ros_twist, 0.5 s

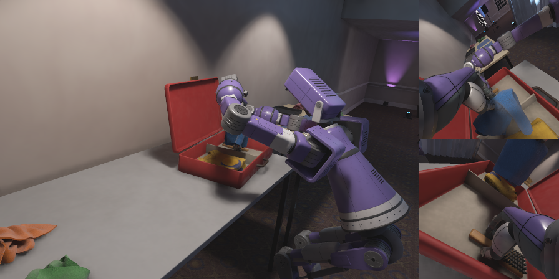R 633 -122 28, 0 -1 -100, -24 97 -1, 37, tips 15 21 124, 21 72 125, 4 73 125, -12 72 122. L 530 71 253, 2 -8 -100, -17 98 -9, 4, tips 13 -34 125, 21 -53 126, 3 -53 127, -13 -48 122. Base. Camera -317 1262 604, 62 -72 -31, -73 -67 9

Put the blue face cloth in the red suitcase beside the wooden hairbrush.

right_twist: {linear: {x: -0.001, y: 0.003, z: 0.074}, angular: {x: 0.00, y: 0.00, z: -0.02}}
right_gripper: {position: 0.037}
right_thumb: {thumb_x: 0.000, thumb_y: 0.000, thumb_z: 0.000}
right_index: {index_x: 0.000, index_y: 0.000, index_z: 0.000}
right_middle: {middle_x: 0.000, middle_y: 0.000, middle_z: 0.000}
right_ring: {ring_x: 0.000, ring_y: 0.000, ring_z: 0.000}
left_twist: {linear: {x: 0.000, y: 0.000, z: 0.000}, angular: {x: 0.00, y: 0.00, z: 0.00}}
left_gripper: {position: 0.000}
left_thumb: {thumb_x: 0.000, thumb_y: 0.000, thumb_z: 0.000}
left_index: {index_x: 0.000, index_y: 0.000, index_z: 0.000}
left_middle: {middle_x: 0.000, middle_y: 0.000, middle_z: 0.000}
left_ring: {ring_x: 0.000, ring_y: 0.000, ring_z: 0.000}
cmd_vel: {linear: {x: 0.000, y: 0.000}, angular: {z: 0.000}}
